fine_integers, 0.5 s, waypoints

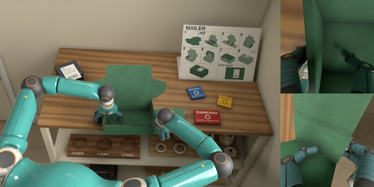R 563 -248 4, 40 11 -91, -72 -58 -39, 45, tips 0 -31 129, 12 32 131, -12 31 131. L 532 -2 18, 14 2 -99, 25 -97 1, 77, tips 0 47 145, 12 -47 147, -12 -49 145. Base. Camera -344 -314 1234, 66 12 -74, 23 -97 4
56271,-24765,353,-25196,12628,-4504,4504,0,-3074,12890,1152,3157,13103,-1151,3122,13058,53183,-161,1794,-31029,-4004,-2275,7729,0,4673,14514,1151,-4654,14660,-1151,-4878,14529,0,0,0

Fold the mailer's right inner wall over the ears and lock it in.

56271,-24765,4353,-26882,10973,-3991,4558,0,-3274,12990,1151,3048,13072,-1151,2986,12984,53148,6,24,-30924,-3960,-2171,7949,0,5078,14627,1151,-4690,14660,-1151,-4442,14845,22,81,1
